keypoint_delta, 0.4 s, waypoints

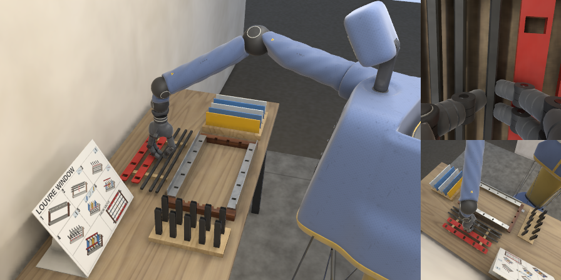R -189 1174 1642, 0 100 0, -96 0 26, 7, tips 0 -16 176, 15 13 177, -15 13 177. Base. Camera 1213, 2 55 83, 100 -3 0

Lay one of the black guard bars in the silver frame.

R551448478490501504503501500t500514494i500490496m500490497 B500500500
